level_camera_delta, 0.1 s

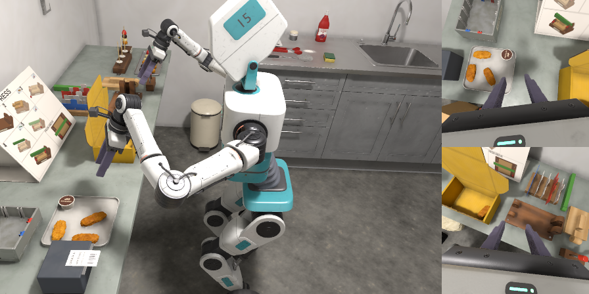R -304 700 1449, -48 87 -15, -29 0 96, 57. L -341 762 892, -41 91 -7, -30 -6 95, 51. Base. Camera 1750, 5 59 81, 100 -8 0

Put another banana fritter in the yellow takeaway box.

R500500500500500500500 L506503448496483499500 B500500500
